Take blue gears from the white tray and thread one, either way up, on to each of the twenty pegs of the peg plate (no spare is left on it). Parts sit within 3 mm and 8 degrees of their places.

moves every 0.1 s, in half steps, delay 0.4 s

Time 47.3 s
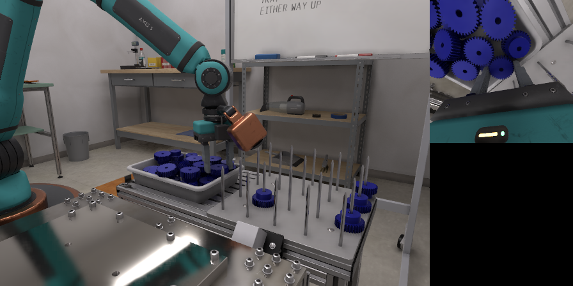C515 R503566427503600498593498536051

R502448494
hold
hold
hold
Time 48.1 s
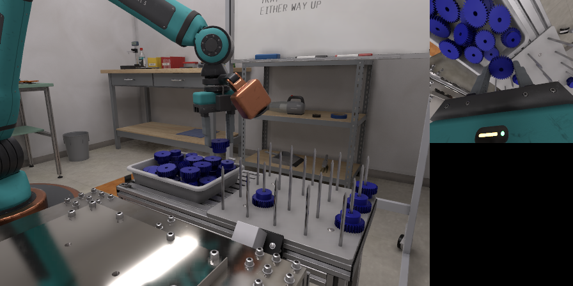C515 R504549427503600498591498541051

R566474408501478503500
R580492389501476503500
R585498383500474500500
R585500381500474500500
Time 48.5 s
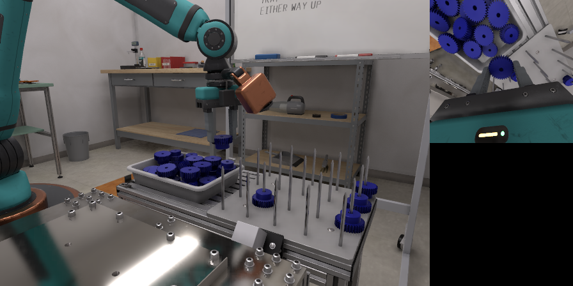C515 R506545423503600498590498544051

R586500382500474500500
R586500382500474500500
R585500381499474502500
R586500382499474502500
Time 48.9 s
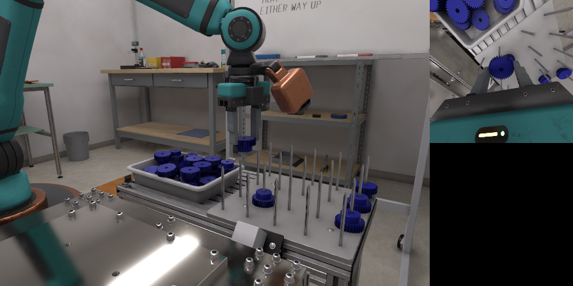C515 R519543406502600499583499556051

R586500381499474501500
R586500383500474500500
R582500386500476500500
R570500404500482500500
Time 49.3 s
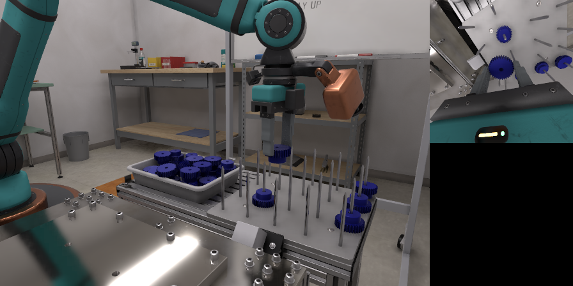C515 R534544386501600500573500568051

R554500424500488500500
R533498454
R516498478
hold
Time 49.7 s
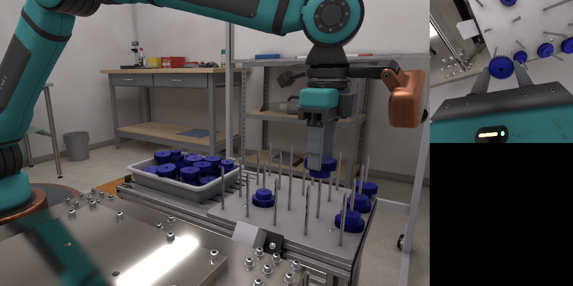C515 R548544367500600500562500578051

hold
hold
hold
hold
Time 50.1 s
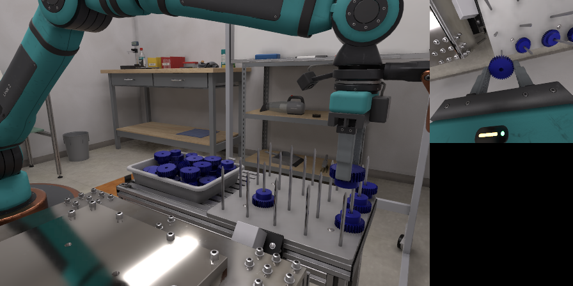C515 R554544359500600500559500580051

hold
hold
R500496503
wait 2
R499506506
R500516507
R499524506
R500530503
R498538501
R500548503
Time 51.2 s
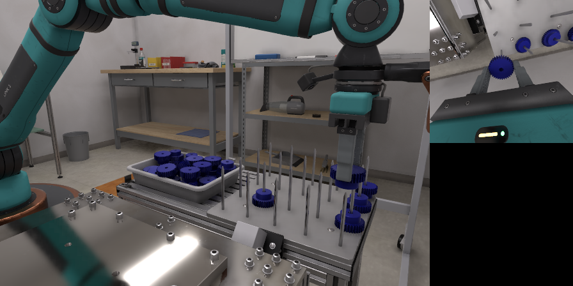C515 R554545359500600500559500580051

R500568503
R500586503
R498592504
R498586504
